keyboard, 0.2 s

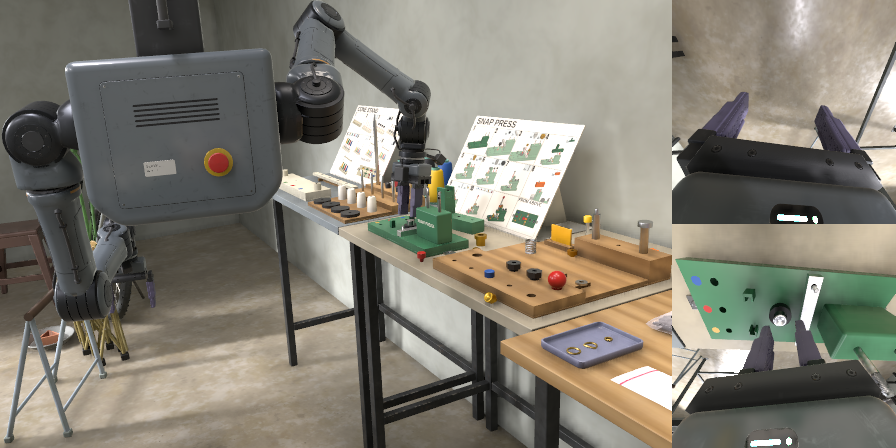R 159 395 1526, -11 99 -9, 63 0 -78, 32. L -583 595 1513, 0 100 0, -98 0 -19, 94. Base. Camera 1268, -2 26 96, 100 7 0

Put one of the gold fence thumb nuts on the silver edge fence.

R> d19 r29 s6 i1 e3
